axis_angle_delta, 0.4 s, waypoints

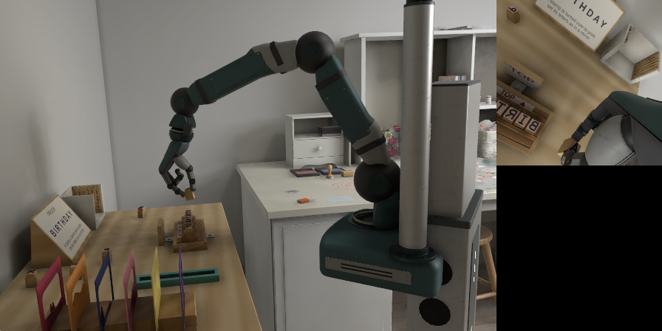R 534 156 915, -37 -24 -90, 80 41 -44, 8, tips 15 30 124, 16 61 125, 7 45 63. Base. Camera -243 1054 1204, 53 -83 -19, -85 -53 -4

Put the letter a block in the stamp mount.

position: -6.9 8.3 1.7; rotation: 0.44 -0.62 0.65 10.1; gripper: 0.0; thumb: 0.0 0.5 -0.1; index: 0.1 -0.6 -0.1; middle: 0.0 -0.1 0.1
